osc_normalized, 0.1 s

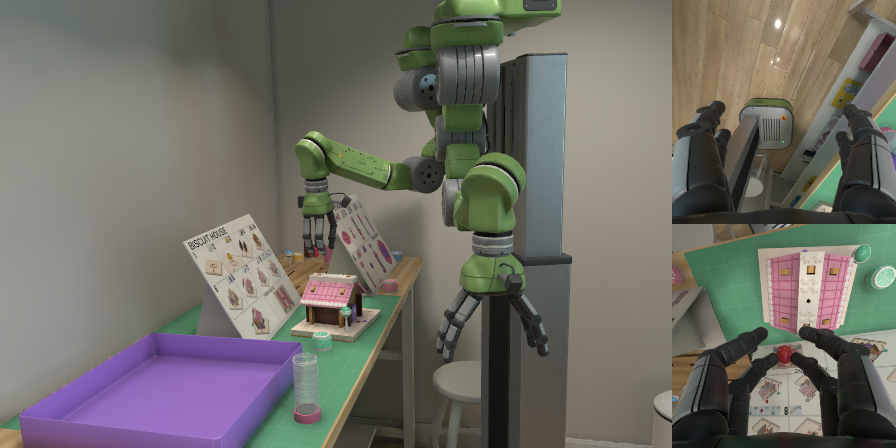R 360 -144 198, -4 -10 -99, 44 89 -11, 34, tips 18 -25 147, 18 25 146, -18 15 150, -18 -14 149. L 132 493 156, 0 0 -100, 100 1 0, 126, tips 18 74 147, 18 -74 147, -18 -74 147, -18 74 147. Base. Camera 428 1319 496, -7 -98 -16, -100 8 -3

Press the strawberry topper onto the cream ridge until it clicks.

[-0.068, 0.092, -0.014, 0.032, -0.019, -0.006, 0.46, 0.000, 0.000, 0.000, 0.000, 0.000, 0.000, 0.000, 0.000, 0.000, 0.000, 0.000, 0.000, 0.000, 0.000, 0.000, 0.000, 0.000, 0.000, -1.00, 0.000, 0.000, 0.000, 0.000, 0.000, 0.000, 0.000, 0.000, 0.000, 0.000, 0.000, 0.000, 0.000, 0.000, 0.000]
